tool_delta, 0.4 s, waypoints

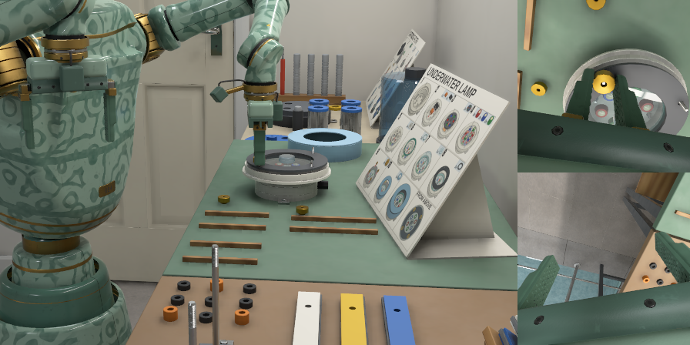R -287 282 1160, -1 100 0, 91 1 41, 110. L 3 410 1522, 0 100 0, -4 0 100, 23. Base. Camera 1319, 0 28 96, 100 0 0

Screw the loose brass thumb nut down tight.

R500500500 L501500500500500550488 B500500500
